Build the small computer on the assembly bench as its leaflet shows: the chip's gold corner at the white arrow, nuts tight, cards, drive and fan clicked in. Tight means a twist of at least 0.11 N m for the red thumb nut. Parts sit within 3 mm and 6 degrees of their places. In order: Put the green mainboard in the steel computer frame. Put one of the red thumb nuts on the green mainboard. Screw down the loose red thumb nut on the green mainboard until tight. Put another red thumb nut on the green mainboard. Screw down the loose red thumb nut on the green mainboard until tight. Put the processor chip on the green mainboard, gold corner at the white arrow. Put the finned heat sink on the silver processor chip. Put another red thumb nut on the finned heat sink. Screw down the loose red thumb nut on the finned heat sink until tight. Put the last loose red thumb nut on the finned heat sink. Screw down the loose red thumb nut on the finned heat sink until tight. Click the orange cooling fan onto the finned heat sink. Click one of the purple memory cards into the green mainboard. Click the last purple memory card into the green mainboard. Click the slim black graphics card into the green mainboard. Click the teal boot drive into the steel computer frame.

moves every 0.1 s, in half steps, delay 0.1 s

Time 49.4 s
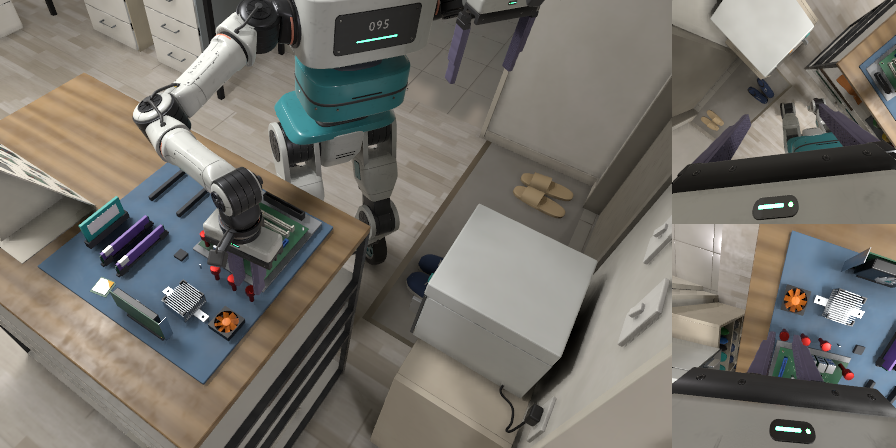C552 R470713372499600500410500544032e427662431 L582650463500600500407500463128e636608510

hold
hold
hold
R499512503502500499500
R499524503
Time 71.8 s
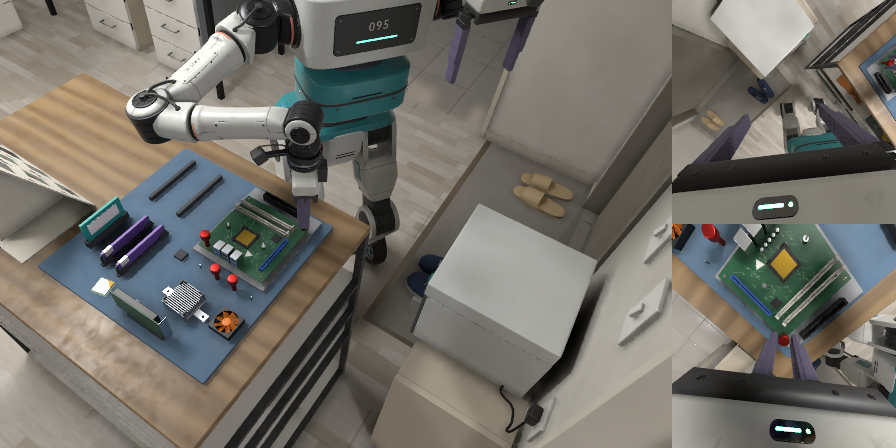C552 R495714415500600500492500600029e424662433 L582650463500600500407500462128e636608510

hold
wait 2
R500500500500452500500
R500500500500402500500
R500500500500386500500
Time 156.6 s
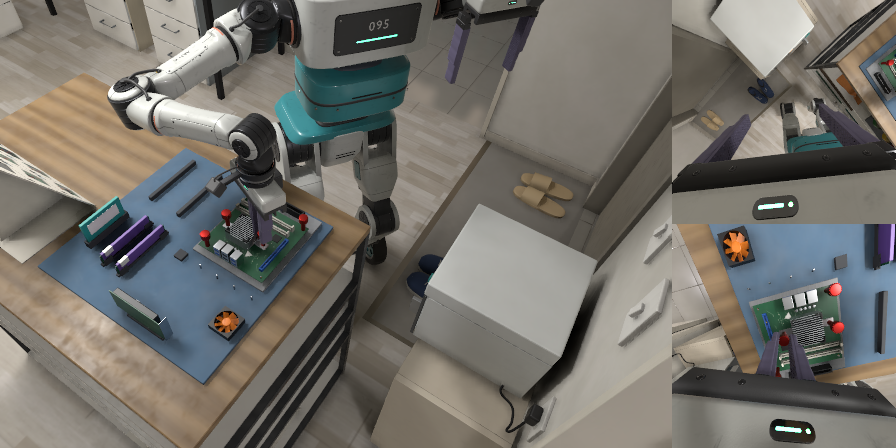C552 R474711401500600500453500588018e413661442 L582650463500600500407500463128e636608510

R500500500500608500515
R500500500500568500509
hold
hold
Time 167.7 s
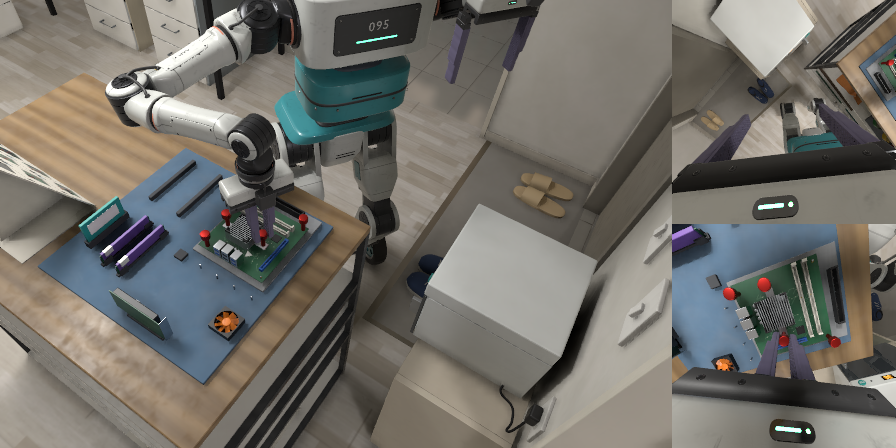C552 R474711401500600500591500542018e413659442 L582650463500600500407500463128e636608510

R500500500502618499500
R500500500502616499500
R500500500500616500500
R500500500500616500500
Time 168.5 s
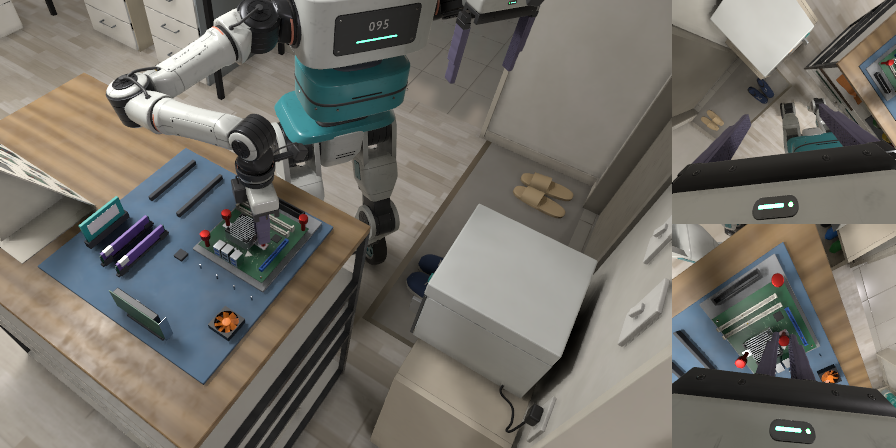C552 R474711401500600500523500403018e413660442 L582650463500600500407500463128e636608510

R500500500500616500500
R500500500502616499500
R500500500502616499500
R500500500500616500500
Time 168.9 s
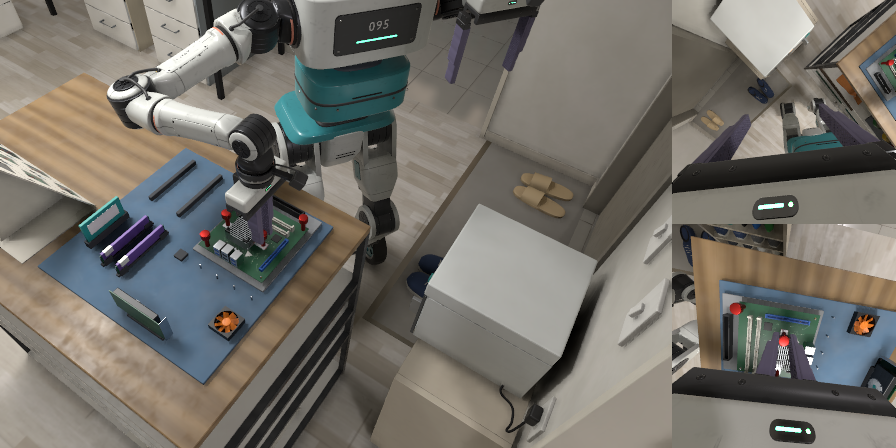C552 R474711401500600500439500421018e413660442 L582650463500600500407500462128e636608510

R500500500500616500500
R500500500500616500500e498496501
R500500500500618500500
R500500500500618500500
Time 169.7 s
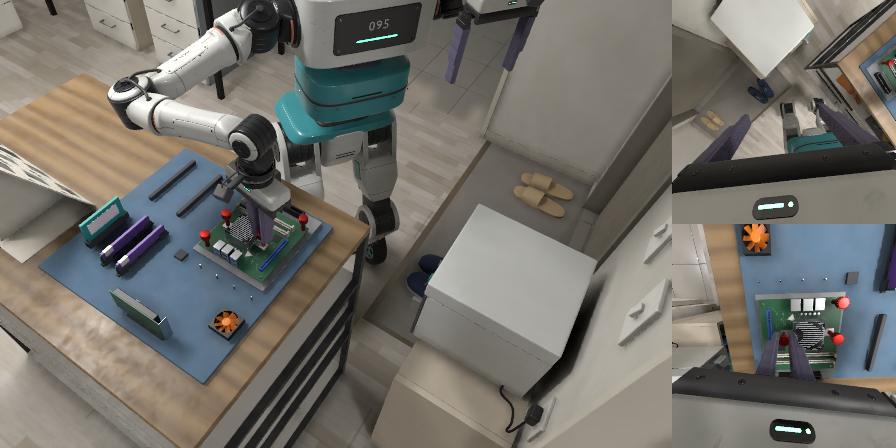C552 R474711401500600500435500576018e413661442 L582650463500600500407500462128e636608510

R500500500500616500500
R500500500500608500514
R500500500500568500509
hold
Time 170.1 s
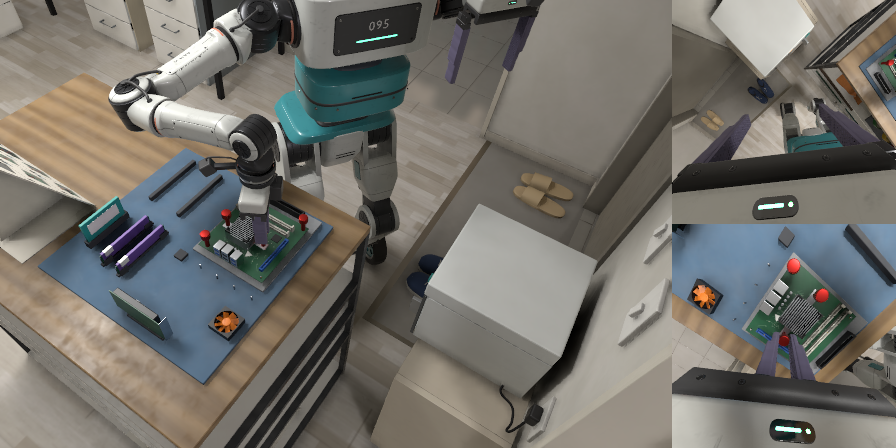C552 R474711401500600500515500599018e414662442 L582650463500600500407500462128e636608510

R500500500500504500500
hold
hold
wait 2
R500500500500452500500e495494503
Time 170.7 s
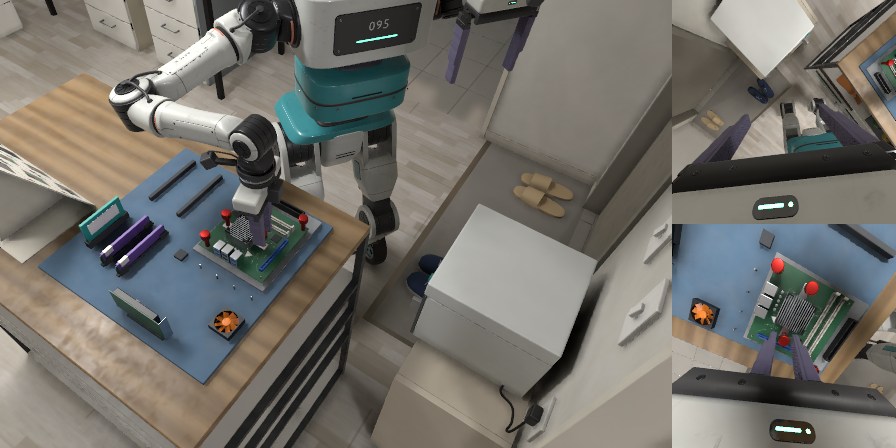C552 R474711401500600500526500597027e414662442 L582650463500600500407500462128e636608510

R500500500500404500500
R500500500500388500500
R500500500500388500500
R500500500500388500500
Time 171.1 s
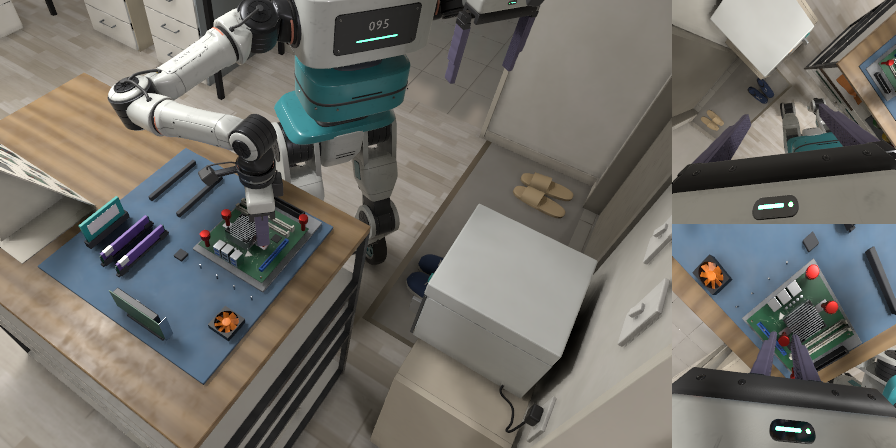C552 R474711401500600500470500595027e413661442 L582650463500600500407500462128e636608510

R500500500500388500500
R500500500500388500500
R500500500500388500500
R500500500500388500500
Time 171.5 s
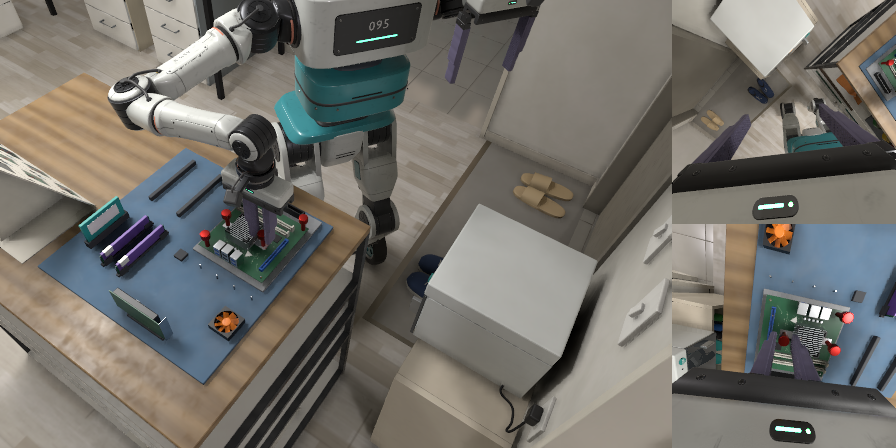C552 R474711401500600500408500540027e413661442 L582650463500600500407500463128e636608510

R500500500499388498500
R500500500499388498500
R500500500500388500500e501490497
R502500499500388500500
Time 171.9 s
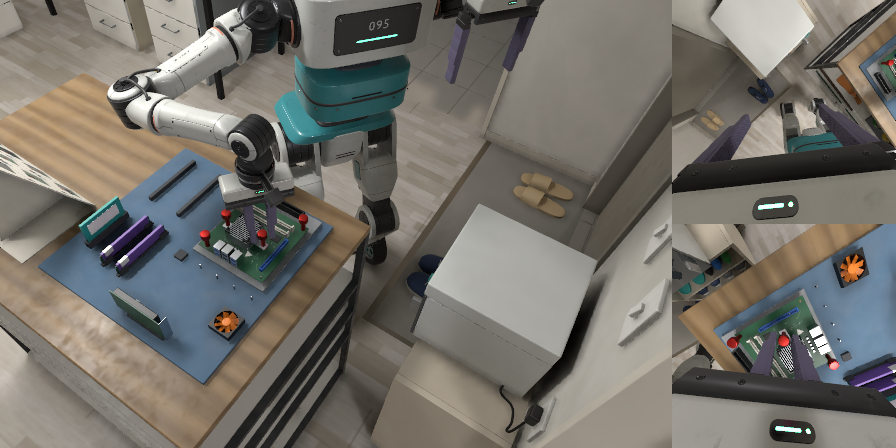C552 R474711401500600500410500457027e413661442 L582650463500600500407500463128e636608510

R500500500500388500500
R498500501500388500500
R500500500500388500500
R500500500500388500500
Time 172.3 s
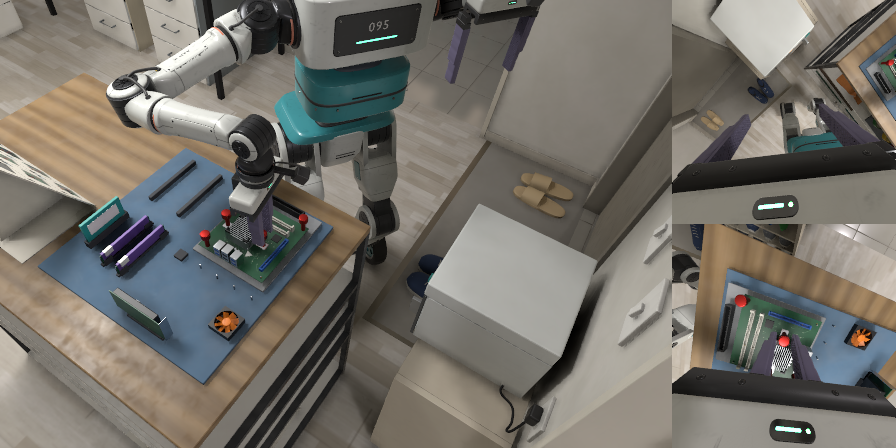C552 R474711401500600500473500404027e413660442 L582650463500600500407500463128e636608510

R500500500500388500500
R500500500500388500500
R500500500500396500473
R500500500500436500500
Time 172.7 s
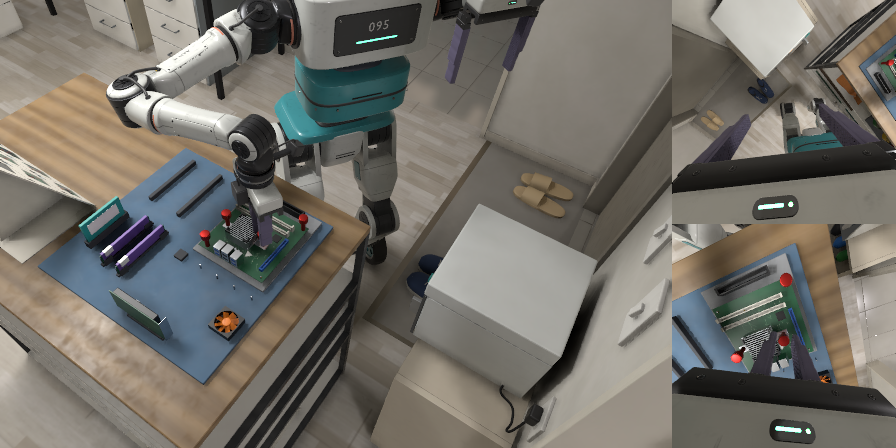C552 R474711401500600500555500417027e413660442 L582650463500600500407500463128e636608510

R500500500500478500500
hold
hold
hold
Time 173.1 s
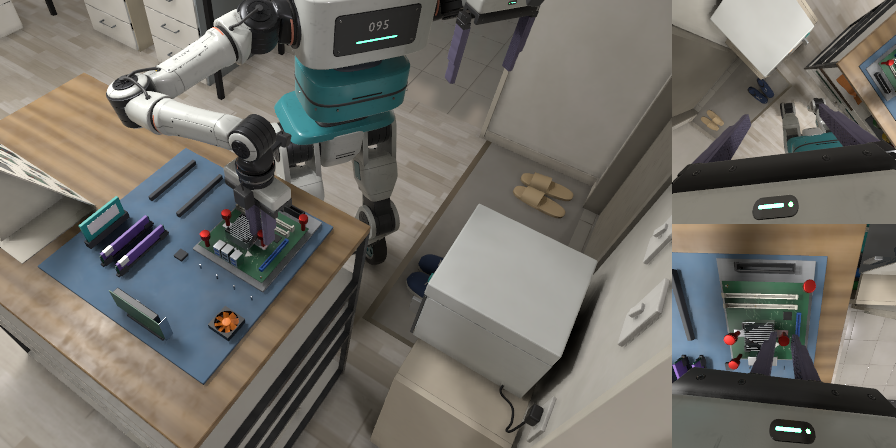C552 R474711401500600500577500436027e413660442 L582650463500600500407500463128e636608510

hold
hold
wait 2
R500500500500548500500
R500500500500598500500
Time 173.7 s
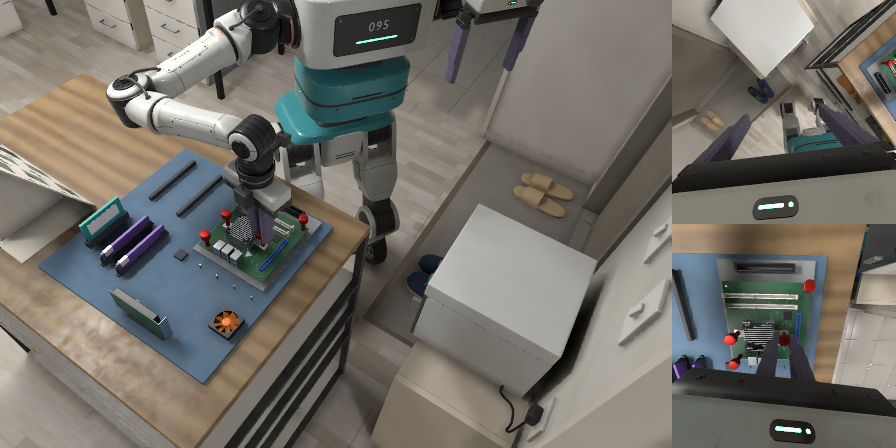C552 R474711401500600500576500436018e413660442 L582650463500600500407500463128e636608510

R500500500500614500500
R500500500500616500500
R500500500500616500500e500496500
R500500500500616500500
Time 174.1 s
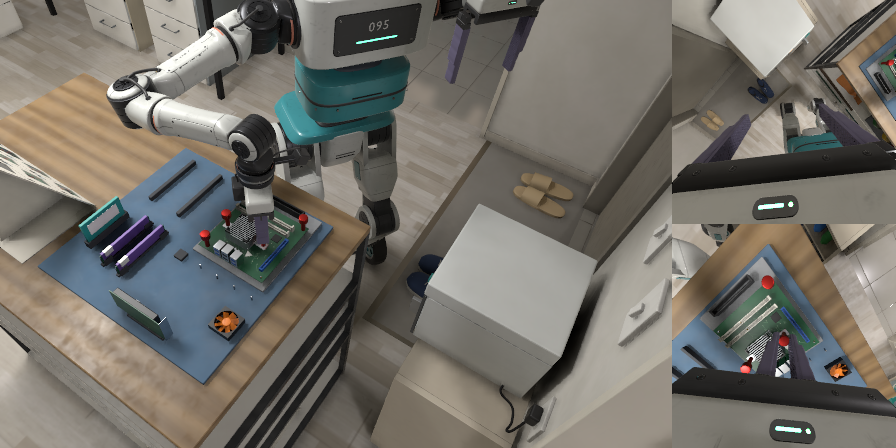C552 R474711401500600500507500400018e413660442 L582650463500600500407500462128e636608510

R500500500500616500500
R500500500500616500500
R500500500500616500500
R500500500500616500500
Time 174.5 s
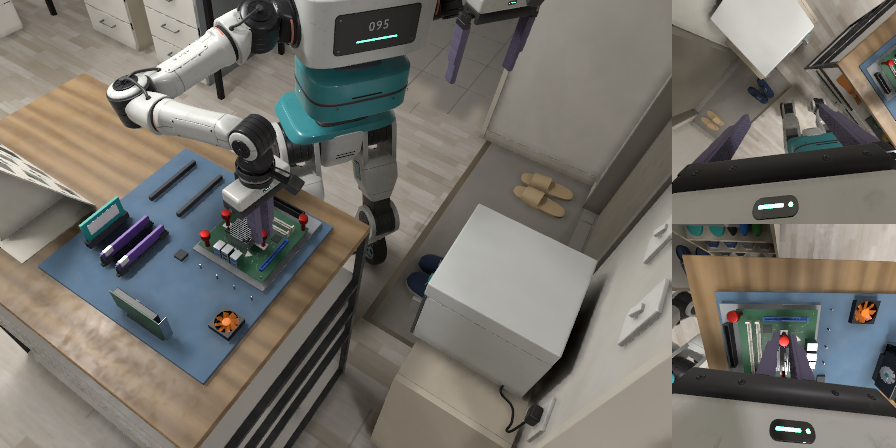C552 R474711401500600500427500431018e413660442 L582650463500600500407500462128e636608510

R500500500502614499500
R500500500502614499500
R500500500500616500500
R500500500500618500500e498496501
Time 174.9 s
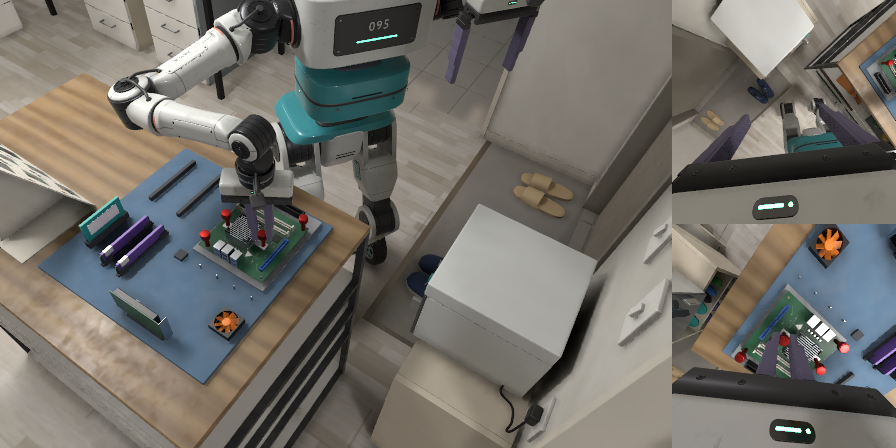C552 R474711401500600500400500501018e413661442 L582650463500600500407500462128e636608510

R500500500500616500500
R500500500500616500500
R500500500500618500500
R500500500500610500500
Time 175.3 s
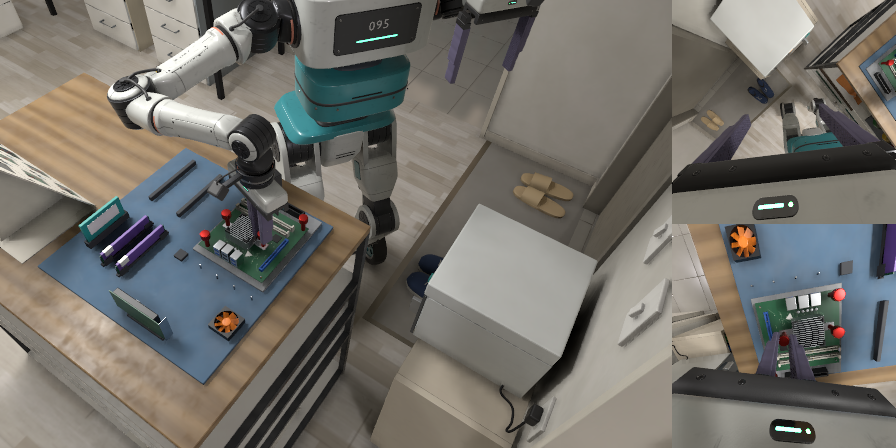C552 R474711401500600500437500578018e413661442 L582650463500600500407500463128e636608510

R500500500500568500500
R500500500500524500500
hold
R500500500500502500500
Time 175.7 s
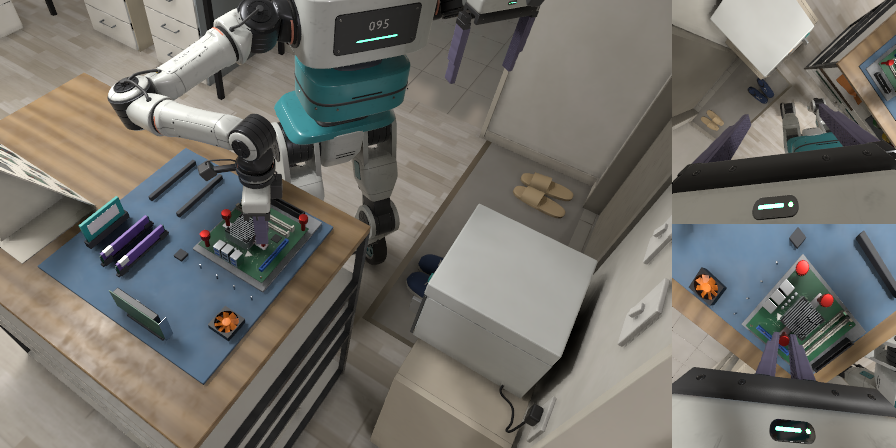C552 R474711401500600500495500600018e413661442 L582650463500600500407500462128e636608510

hold
hold
R500500500500500500514
R500498500500500500510
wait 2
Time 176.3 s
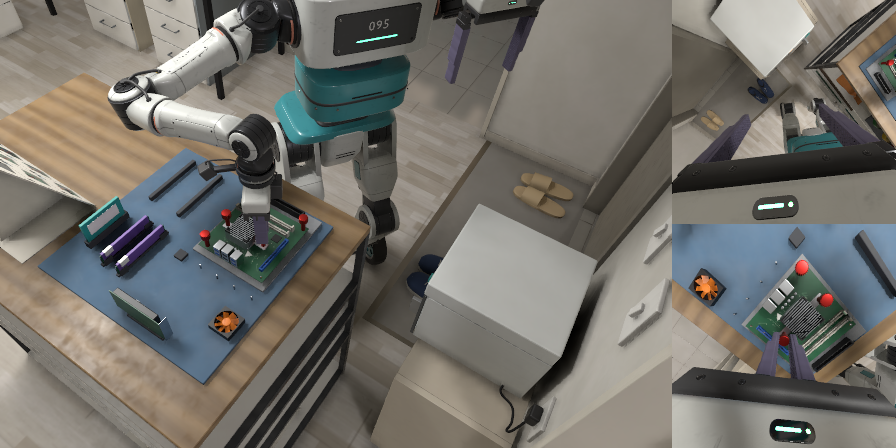C552 R474711401500600500495500600018e413661442 L582650463500600500407500462128e636608510

hold
hold
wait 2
R500478500
R500460496500498500536
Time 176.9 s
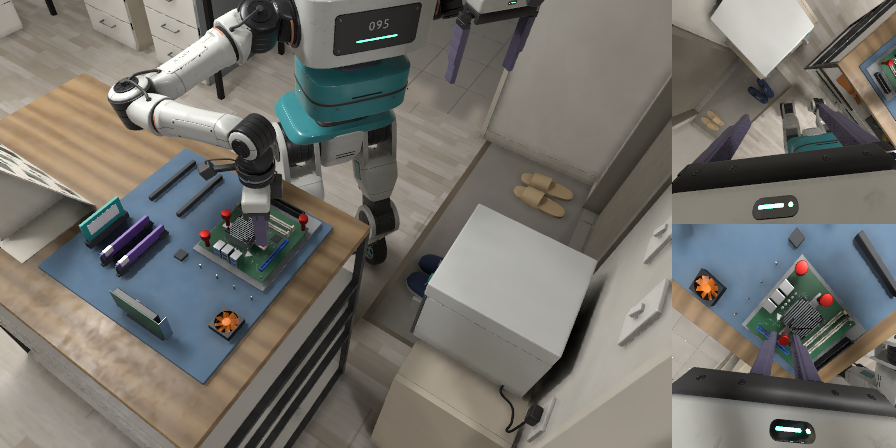C552 R474711401500600500495500600028e413661442 L582650463500600500407500463128e636608510

R490468469500482500500
R479490441500462500500
R474508419500450500500
R471518409500444500500
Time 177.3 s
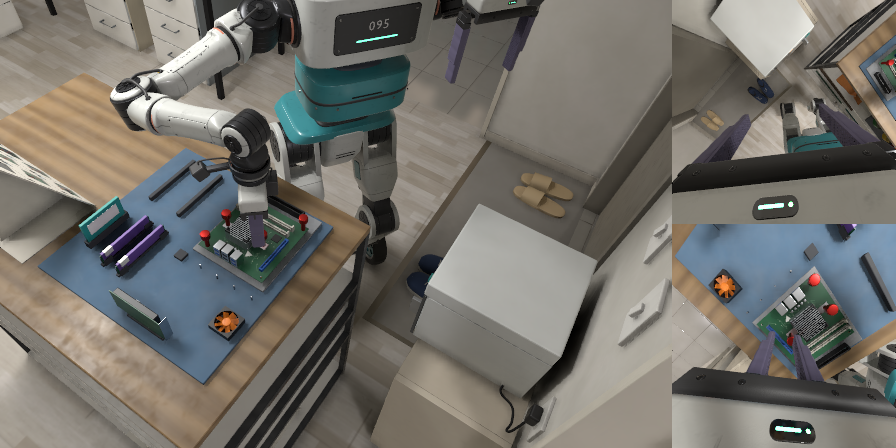C552 R473705396500600500485500599034e416660439 L582650463500600500407500462128e636608510

R470522407498442501500
R470522407496440502500
R469522405496440502500
R469524410496444502500
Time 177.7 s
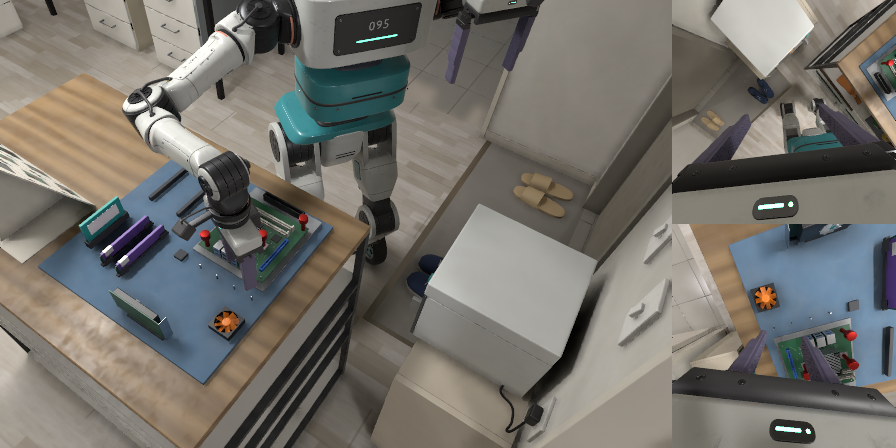C552 R466709375500600501441499581064e423661433 L582650463500600500407500463128e636608510

R477532428496456500500
R484538450496470500500
R489538472496484502500
R496532489
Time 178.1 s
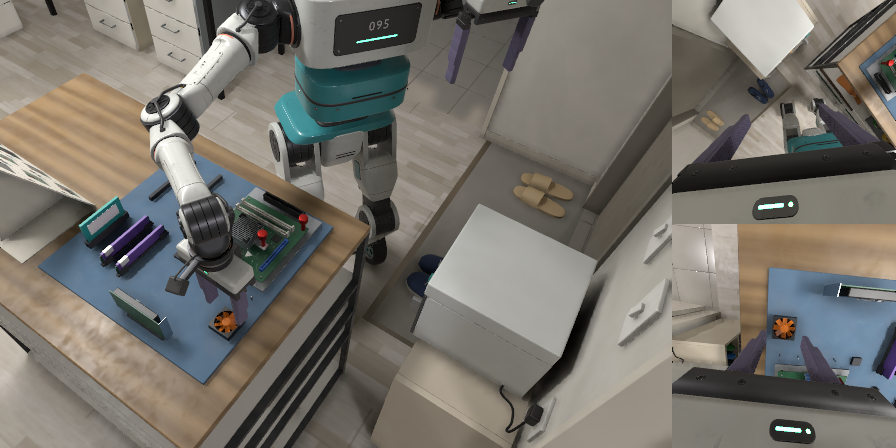C552 R461715360501600501419500559064e433661428 L582650463500600500407500462128e636608510

R499518498
R500506500
R500500500
hold
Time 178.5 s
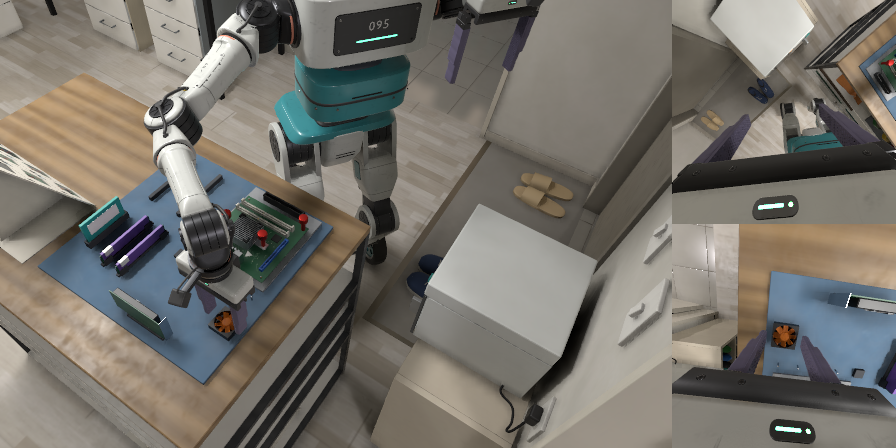C552 R460720358500600500416500555064e433662428 L582650463500600500407500463128e636608510

hold
R500512500
R499526503
R499530503
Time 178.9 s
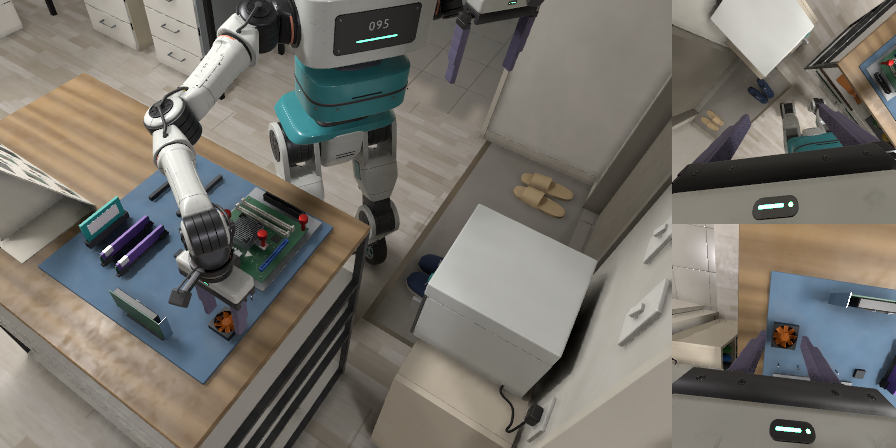C552 R460721358500600500417500555064e433662428 L582650463500600500407500462128e636608510

R498526501
R500514500
hold
R500500500
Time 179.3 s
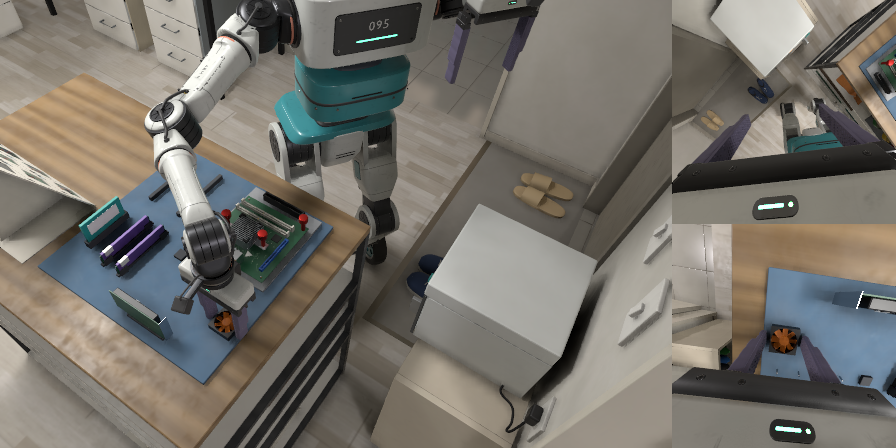C552 R460726358500600500417500555064e433664428 L582650463500600500407500463128e636608510

R500500500502500499460
R500500500502500499460
R500500500500500500460
hold
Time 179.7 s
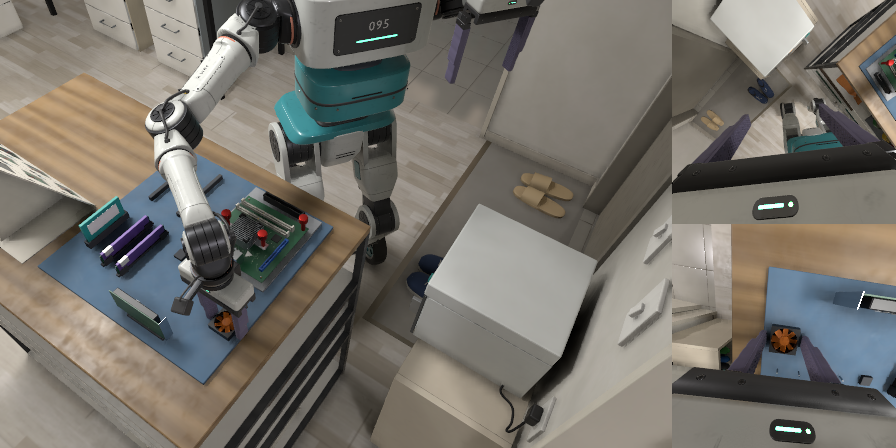C552 R460726358500600500417500555064e433664428 L582650463500600500407500463128e636608510

R500500500500500500460
R500500500500500500490
R500500500500500500490
R500500500500500500490
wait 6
R500478500
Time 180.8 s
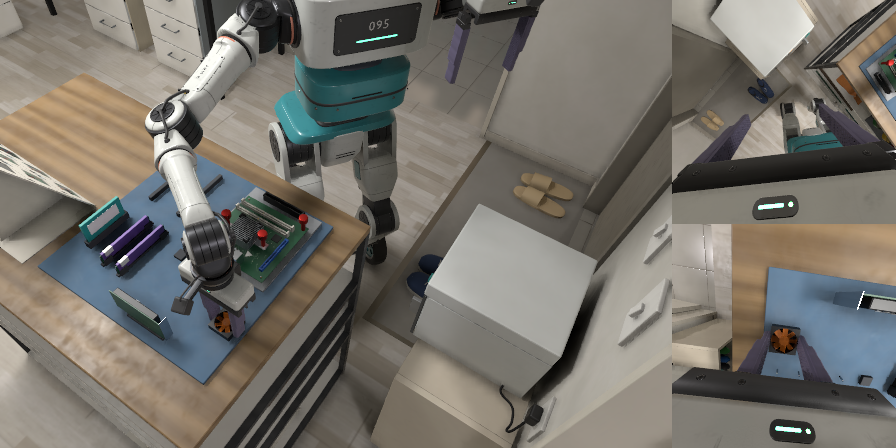C552 R460726358500600500417500555049e433664428 L582650463500600500407500463128e636608510

R500456504500496500500
R503448526500476500500
R505454550500454500500
R503464564500442500500
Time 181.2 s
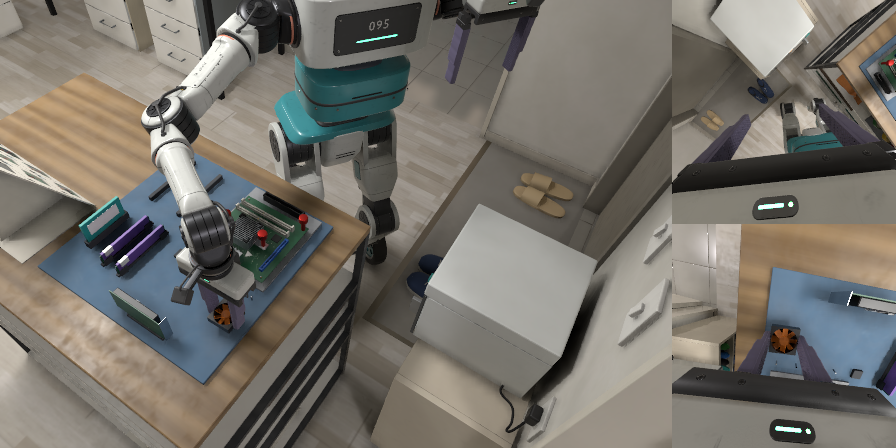C552 R460719361500600500412500548049e431662429 L582650463500600500407500462128e636608510

R504472571502436499500
R505474572503434501500
R507474571503434501500
R505474572503434501500
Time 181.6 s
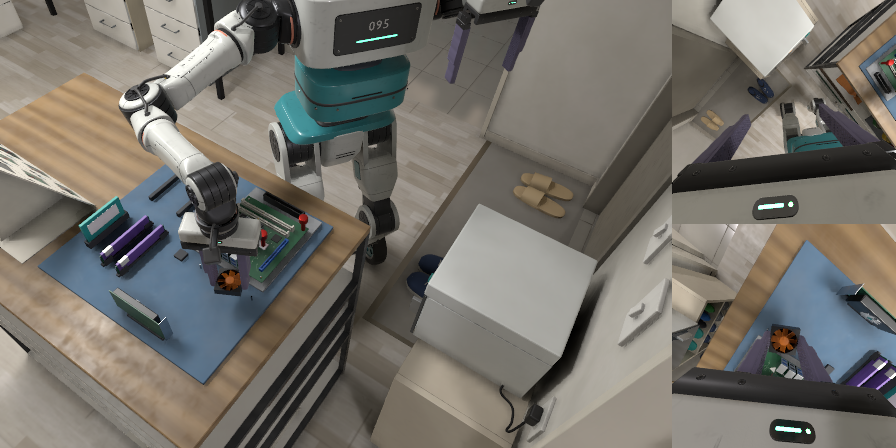C552 R461713373500600499400500510049e419660436 L582650463500600500407500463128e636608510

R505472572502434499500
R507472571504434498500
R507474571504434500500
R507474571503434501500
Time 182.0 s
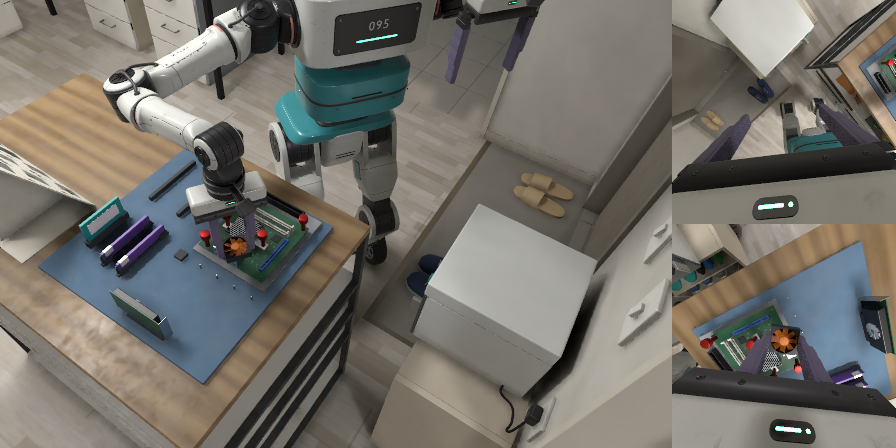C552 R462706389500600499408499460049e411657443 L582650463500600500407500462128e636608510

R505480568502438499500
R503504555502450499500
R503528539502464499500
R503536519502482499500
